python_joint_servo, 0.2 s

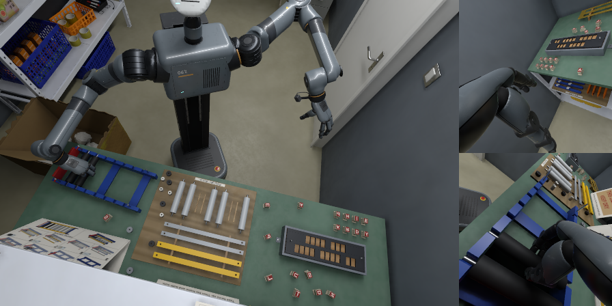R joints -34 43 36 92 85 -85 -90, 211 -599 50, -6 -10 -99, 59 80 -11, 27, tips 16 25 123, 25 68 124, 6 68 124, -14 43 56. L joints 90 138 -98 128 -101 51 -139, 399 442 324, 0 0 -100, -90 -43 0, 96, tips 17 13 122, 29 -106 123, 6 -107 125, -18 -107 121. Torso joints 799. Base. Camera 788 -160 1178, -38 21 -90, 31 95 9
right.servo_j([-0.601, 0.746, 0.624, 1.610, 1.477, -1.480, -1.562])
right.gripper.move(0.027)
right.move_thumb(0.016, 0.025, 0.123)
right.move_index(0.025, 0.068, 0.124)
right.move_middle(0.006, 0.068, 0.124)
right.move_ring(-0.014, 0.043, 0.056)
left.servo_j([1.562, 2.414, -1.707, 2.237, -1.761, 0.887, -2.435])
left.gripper.move(0.096)
left.move_thumb(0.017, 0.013, 0.122)
left.move_index(0.029, -0.106, 0.123)
left.move_middle(0.006, -0.107, 0.125)
left.move_ring(-0.018, -0.107, 0.121)
torso.move(0.799)
base.move(0.000, 0.000, 0.000)

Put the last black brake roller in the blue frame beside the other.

right.servo_j([-0.600, 0.746, 0.624, 1.609, 1.477, -1.479, -1.562])
right.gripper.move(0.031)
right.move_thumb(0.016, 0.022, 0.123)
right.move_index(0.026, 0.071, 0.124)
right.move_middle(0.006, 0.071, 0.124)
right.move_ring(-0.013, 0.043, 0.056)
base.move(0.000, 0.000, -0.001)
